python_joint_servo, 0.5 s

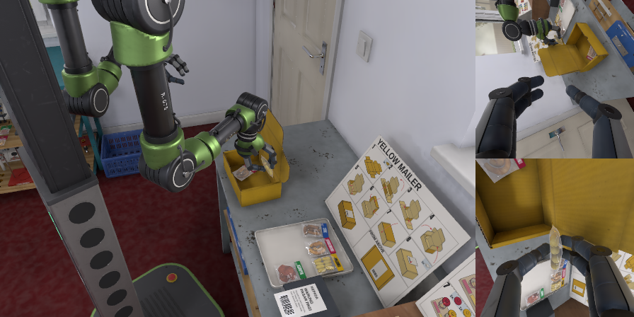R joints -16 -6 99 5 -101 37, 450 -148 160, 46 -19 -87, 82 -29 49, 10, tips 0 -14 144, 12 15 146, -12 12 147. L joints 37 -13 126 28 -111 -98, 388 235 356, 36 -83 -42, -2 44 -90, 34, tips 0 26 145, 12 -25 147, -12 -25 147. Torso joints 827. Base. Camera -201 -859 977, 47 62 -63, 79 -62 -3
right.servo_j([-0.285, -0.113, 1.727, 0.091, -1.771, 0.654])
right.gripper.move(0.010)
right.move_thumb(0.000, -0.014, 0.144)
right.move_index(0.012, 0.015, 0.146)
right.move_middle(-0.012, 0.012, 0.147)
left.servo_j([0.641, -0.222, 2.193, 0.492, -1.932, -1.715])
left.gripper.move(0.034)
left.move_thumb(0.000, 0.026, 0.145)
left.move_index(0.012, -0.025, 0.147)
left.move_middle(-0.012, -0.025, 0.147)
torso.move(0.827)
base.move(0.000, 0.000, 0.000)

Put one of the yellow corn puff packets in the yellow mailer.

right.servo_j([-0.347, 0.025, 1.317, 0.114, -1.475, 0.691])
right.gripper.move(0.000)
right.move_thumb(0.000, 0.000, 0.138)
right.move_index(0.012, 0.004, 0.142)
right.move_middle(-0.012, -0.001, 0.141)
left.servo_j([0.643, -0.224, 2.194, 0.493, -1.932, -1.717])
left.move_index(0.012, -0.024, 0.147)
left.move_middle(-0.012, -0.025, 0.146)
